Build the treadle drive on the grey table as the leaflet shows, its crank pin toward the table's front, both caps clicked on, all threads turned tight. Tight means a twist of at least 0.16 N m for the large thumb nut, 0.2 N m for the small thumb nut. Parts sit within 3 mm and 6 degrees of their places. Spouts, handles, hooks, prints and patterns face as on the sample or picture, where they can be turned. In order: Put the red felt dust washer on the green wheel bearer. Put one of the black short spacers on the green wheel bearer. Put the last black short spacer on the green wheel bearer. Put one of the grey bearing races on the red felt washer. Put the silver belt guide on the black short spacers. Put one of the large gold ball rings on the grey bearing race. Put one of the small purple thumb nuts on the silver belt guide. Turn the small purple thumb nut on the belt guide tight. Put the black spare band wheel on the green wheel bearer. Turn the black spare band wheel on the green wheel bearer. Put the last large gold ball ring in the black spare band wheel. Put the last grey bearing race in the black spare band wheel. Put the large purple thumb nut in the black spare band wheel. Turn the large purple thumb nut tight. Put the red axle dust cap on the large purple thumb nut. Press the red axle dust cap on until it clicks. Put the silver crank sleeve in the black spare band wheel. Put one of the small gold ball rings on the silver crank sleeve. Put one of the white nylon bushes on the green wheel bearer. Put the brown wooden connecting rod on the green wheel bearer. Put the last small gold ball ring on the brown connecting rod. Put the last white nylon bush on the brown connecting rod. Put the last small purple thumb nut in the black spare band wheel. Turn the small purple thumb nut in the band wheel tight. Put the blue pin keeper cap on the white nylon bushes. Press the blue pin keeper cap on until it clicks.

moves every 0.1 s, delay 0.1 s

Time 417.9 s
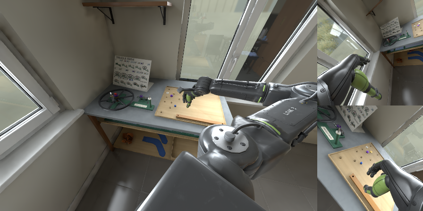C542 R546610378500600500496500600032t515523624i524570625m506570626r490540566l479539560e605547304 L420528210490596525535527410096t515512623i521394624m504394625r487393622l472396602e401546138 E452542

R521504501500517500500
R521507500500517499500
R526513500500514499500
R531521500500510500500
R531532500500505500500e502503494
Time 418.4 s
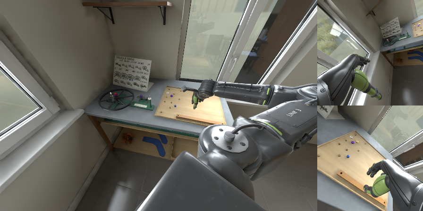C542 R560616378500600500525500597032t515523624i524570625m506570626r490540566l479539560e606546301 L420528210490596525535527410096t515512623i521394624m504394625r487393622l472396602e401546138 E452542

R525540500e500507500
R516542500e498509506
R507538500
R502528500
R500519500
